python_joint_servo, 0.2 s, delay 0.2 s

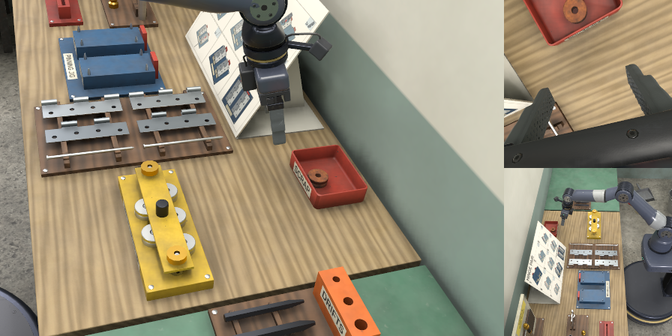R joints 11 57 41 0 69 0, 716 -123 142, 21 -4 -98, -18 -98 0, 80. Torso joints 464. Base. Camera 367 -879 719, 30 71 -64, 95 -31 10
arm.servo_j([0.184, 1.000, 0.722, -0.003, 1.201, -0.004])
arm.gripper.move(0.080)
torso.move(0.464)
base.move(0.000, 0.000, 0.000)

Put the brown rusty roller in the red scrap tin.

finish()
